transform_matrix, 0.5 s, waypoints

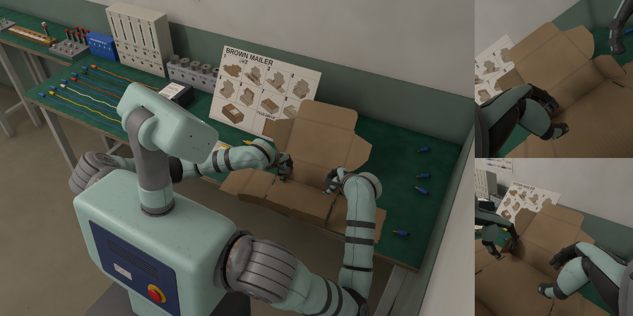R 517 -195 131, -2 52 -86, 98 17 9, 38, tips 13 14 104, 17 65 105, 3 65 105. L 528 -53 91, 6 -22 -97, -99 -12 -3, 31, tips 12 -18 104, 18 -61 105, 4 -62 105. Base. Camera -280 -434 1037, 59 42 -70, 54 -84 -5
right matrix: -0.194 0.981 -0.016 0.517 0.839 0.175 0.516 -0.195 0.509 0.087 -0.857 0.131; gripper: 0.038; thumb: 0.013 0.014 0.104; index: 0.017 0.065 0.105; middle: 0.003 0.065 0.105
left matrix: 0.115 -0.992 0.056 0.528 -0.968 -0.124 -0.216 -0.053 0.221 -0.029 -0.975 0.091; gripper: 0.031; thumb: 0.012 -0.018 0.104; index: 0.018 -0.061 0.105; middle: 0.004 -0.062 0.105
base: 0.000 0.000 0.000

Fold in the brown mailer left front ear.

right matrix: -0.193 0.981 -0.020 0.545 0.960 0.193 0.202 -0.157 0.202 0.020 -0.979 0.068; gripper: 0.039; thumb: 0.013 0.013 0.104; index: 0.018 0.065 0.105
left matrix: 0.103 -0.989 0.102 0.455 -0.959 -0.126 -0.253 -0.013 0.263 -0.071 -0.962 0.144; gripper: 0.038; thumb: 0.013 -0.015 0.104; index: 0.018 -0.064 0.105; middle: 0.004 -0.065 0.105
base: 0.000 0.000 0.001
